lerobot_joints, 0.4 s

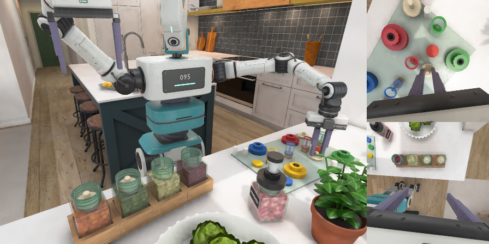R joints -5 136 34 80 -43 115 -162, 344 -375 408, 0 0 -100, 0 -100 0, 128. L joints 109 51 -121 73 -74 78 -27, 538 405 36, 0 0 -100, 70 72 0, 23. Torso joints 391. Base. Camera 988 -426 500, -82 41 -39, 45 90 0
{"right_j1.pos": -5.4, "right_j2.pos": 136.5, "right_j3.pos": 34.5, "right_j4.pos": 80.1, "right_j5.pos": -43.2, "right_j6.pos": 115.4, "right_j7.pos": -161.5, "right_grip.pos": 100, "left_j1.pos": 108.7, "left_j2.pos": 51.1, "left_j3.pos": -121.5, "left_j4.pos": 72.9, "left_j5.pos": -73.6, "left_j6.pos": 77.9, "left_j7.pos": -27.3, "left_grip.pos": 18, "t1.pos": 390.6, "forward.pos": 0.0, "left.pos": 0.0, "turn_left.pos": 0.0}

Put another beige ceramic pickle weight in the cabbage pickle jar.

{"right_j1.pos": -5.3, "right_j2.pos": 136.4, "right_j3.pos": 34.5, "right_j4.pos": 80.2, "right_j5.pos": -43.2, "right_j6.pos": 115.4, "right_j7.pos": -161.5, "right_grip.pos": 100, "left_j1.pos": 110.1, "left_j2.pos": 51.2, "left_j3.pos": -121.0, "left_j4.pos": 73.0, "left_j5.pos": -73.4, "left_j6.pos": 79.7, "left_j7.pos": -27.3, "left_grip.pos": 8, "t1.pos": 390.7, "forward.pos": 0.0, "left.pos": 0.0, "turn_left.pos": 0.0}
